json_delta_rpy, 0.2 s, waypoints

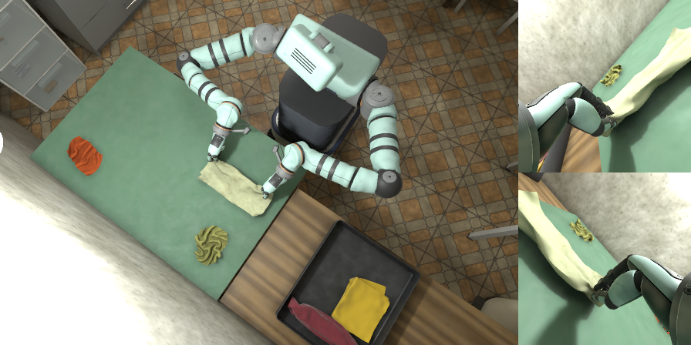R 633 -141 45, 33 3 -94, 94 8 33, 0, tips 13 25 104, 17 36 103, 3 36 104. L 633 81 45, 32 -3 -95, -94 8 -33, 0, tips 12 -26 104, 17 -36 103, 4 -34 103. Base. Camera 823 202 1245, -20 -15 -97, -57 82 -1

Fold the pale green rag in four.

{"right": {"position": {"x": -17.3, "y": 0.2, "z": -8.7}, "rotation": {"roll": 0.2, "pitch": -1.1, "yaw": 0.0}, "thumb": {"thumb_x": 4.1, "thumb_y": 32.6, "thumb_z": -16.0}, "index": {"index_x": -3.0, "index_y": -18.8, "index_z": -12.1}, "middle": {"middle_x": 1.7, "middle_y": -9.3, "middle_z": -6.1}}, "left": {"position": {"x": -17.3, "y": 0.4, "z": -9.5}, "rotation": {"roll": 0.2, "pitch": -1.1, "yaw": 0.0}, "thumb": {"thumb_x": 4.0, "thumb_y": -31.7, "thumb_z": -15.0}, "index": {"index_x": -3.1, "index_y": 19.2, "index_z": -11.9}, "middle": {"middle_x": 1.6, "middle_y": 8.0, "middle_z": -5.7}}, "base": {"forward": 0.0, "left": -0.2, "turn_left": 0.0}}
